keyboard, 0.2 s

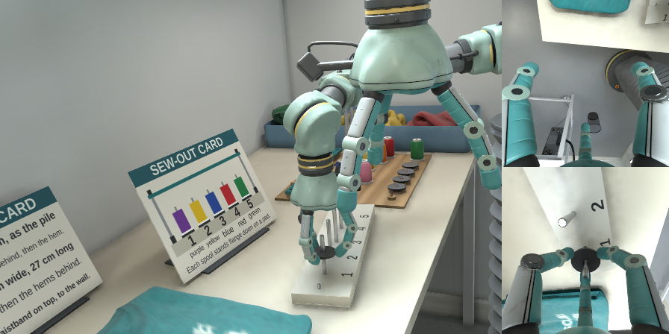R 79 434 873, 0 100 0, 43 0 -90, 39, tips 0 -28 146, 24 14 146, -24 14 146. L 135 185 523, 0 100 0, -13 0 99, 142, tips 0 82 147, 71 -41 147, -71 -41 147. Camera 506, -3 29 96, 99 11 0

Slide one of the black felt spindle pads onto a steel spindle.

R> f16 x15
